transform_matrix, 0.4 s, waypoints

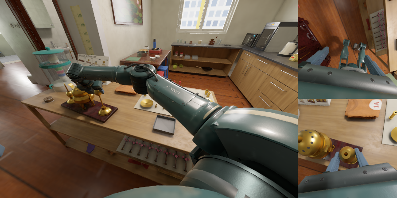R 708 -116 189, 49 -29 -82, -52 -86 0, 45. L 314 160 356, 0 0 -100, 0 -100 0, 110. Base. Head -37 36. Camera 99 -53 517, 65 -49 -59, -60 -80 0
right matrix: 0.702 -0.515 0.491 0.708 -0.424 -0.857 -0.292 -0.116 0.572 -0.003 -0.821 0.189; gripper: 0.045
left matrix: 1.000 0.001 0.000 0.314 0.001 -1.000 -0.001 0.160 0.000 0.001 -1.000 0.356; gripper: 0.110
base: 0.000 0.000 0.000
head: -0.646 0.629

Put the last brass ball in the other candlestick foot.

right matrix: 0.700 -0.516 0.494 0.707 -0.424 -0.856 -0.294 -0.116 0.575 -0.003 -0.818 0.149; gripper: 0.040
left matrix: 1.000 0.001 0.000 0.315 0.001 -1.000 -0.001 0.160 0.000 0.001 -1.000 0.356
head: -0.644 0.629
